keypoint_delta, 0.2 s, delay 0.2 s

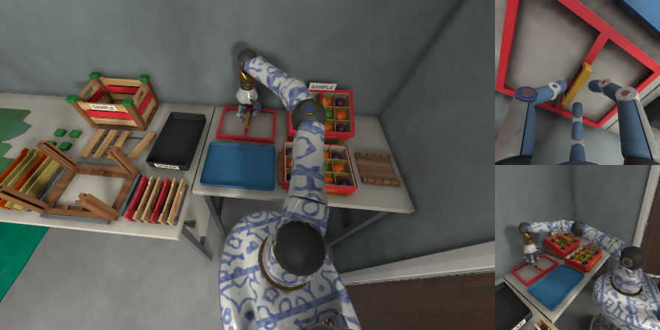R -4 607 688, -1 100 1, -99 -1 12, 39, tips 0 -28 147, 24 14 147, -24 14 147. Base. Head -16 56. Camera 672, 0 83 56, 100 0 0

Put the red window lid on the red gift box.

R500508499495501501504501500t500503500i498499500m502499500 B500500500
